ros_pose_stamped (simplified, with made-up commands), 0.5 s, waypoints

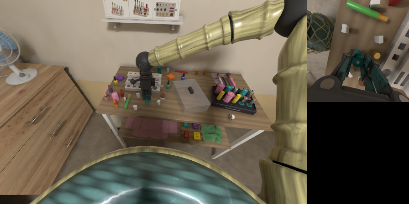R 584 135 75, 1 1 -100, 99 10 1, 26. Camera 126 13 582, 63 11 -77, 18 -98 0
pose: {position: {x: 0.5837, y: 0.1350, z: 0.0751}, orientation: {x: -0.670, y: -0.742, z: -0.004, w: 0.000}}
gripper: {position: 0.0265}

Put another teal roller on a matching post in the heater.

pose: {position: {x: 0.5901, y: 0.0841, z: 0.1657}, orientation: {x: -0.680, y: -0.733, z: -0.002, w: 0.002}}
gripper: {position: 0.0177}
